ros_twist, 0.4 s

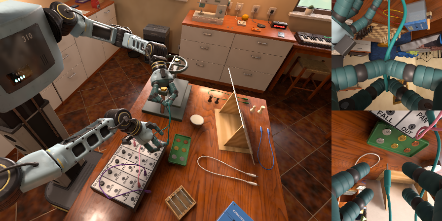R 552 39 930, 55 33 -77, -51 86 0, 37, tips 18 -27 131, 19 25 131, -19 28 131, -19 -25 131. L 557 98 1084, 44 -74 -50, 86 51 0, 0, tips 19 3 110, 19 -7 110, -19 -7 129, -19 7 129. Base. Camera 658 -338 1520, -16 67 -72, 96 28 5

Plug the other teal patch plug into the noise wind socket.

right_twist: {linear: {x: 0.076, y: 0.047, z: 0.002}, angular: {x: 0.00, y: 0.01, z: 0.01}}
right_gripper: {position: 0.010}
right_thumb: {thumb_x: 0.000, thumb_y: 0.035, thumb_z: -0.010}
right_index: {index_x: 0.000, index_y: -0.049, index_z: -0.015}
right_middle: {middle_x: 0.000, middle_y: -0.050, middle_z: -0.015}
right_ring: {ring_x: 0.000, ring_y: 0.051, ring_z: -0.015}
left_twist: {linear: {x: 0.000, y: 0.002, z: 0.000}, angular: {x: 0.00, y: 0.00, z: 0.00}}
left_gripper: {position: 0.000}
left_thumb: {thumb_x: 0.000, thumb_y: 0.000, thumb_z: 0.000}
left_index: {index_x: 0.000, index_y: 0.000, index_z: 0.000}
left_middle: {middle_x: 0.000, middle_y: 0.000, middle_z: 0.000}
left_ring: {ring_x: 0.000, ring_y: 0.000, ring_z: 0.000}
cmd_vel: {linear: {x: 0.000, y: 0.000}, angular: {z: 0.000}}
